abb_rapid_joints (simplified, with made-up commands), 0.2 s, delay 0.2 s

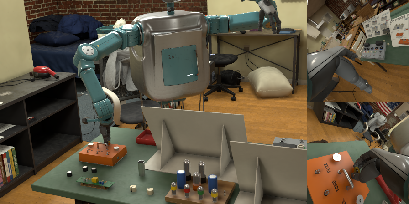R joints 82 65 -120 74 116 -82 -157, 300 -477 64, 0 0 -100, -92 39 0, 18, tips 15 31 124, 24 63 124, 7 65 125. L joints 94 66 -46 119 82 -105 47, 415 314 493, 0 0 -100, -100 0 0, 96, tips 15 12 123, 21 -106 124, 4 -106 125. Torso joints 388. Base. Camera 1996 -953 807, -88 37 -31, 41 91 -6
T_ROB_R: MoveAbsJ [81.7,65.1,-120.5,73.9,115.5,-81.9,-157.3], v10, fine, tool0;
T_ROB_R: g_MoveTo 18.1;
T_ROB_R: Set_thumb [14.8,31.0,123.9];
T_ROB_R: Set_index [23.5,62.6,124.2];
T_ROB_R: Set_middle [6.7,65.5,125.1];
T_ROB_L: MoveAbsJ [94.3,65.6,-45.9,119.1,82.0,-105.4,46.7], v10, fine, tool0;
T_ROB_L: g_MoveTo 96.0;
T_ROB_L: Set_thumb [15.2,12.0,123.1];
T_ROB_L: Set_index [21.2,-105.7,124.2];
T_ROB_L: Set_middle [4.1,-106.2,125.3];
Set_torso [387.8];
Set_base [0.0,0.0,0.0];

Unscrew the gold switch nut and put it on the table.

T_ROB_R: MoveAbsJ [81.7,65.2,-120.4,74.7,115.2,-81.8,-156.5], v20, fine, tool0;
T_ROB_R: g_MoveTo 2.6;
T_ROB_R: Set_thumb [12.9,41.9,120.9];
T_ROB_R: Set_index [23.2,61.2,123.8];
T_ROB_R: Set_middle [6.4,59.7,122.9];
T_ROB_L: MoveAbsJ [94.2,65.8,-45.8,119.1,82.0,-105.3,46.6], v10, fine, tool0;
Set_base [0.1,0.0,0.0];
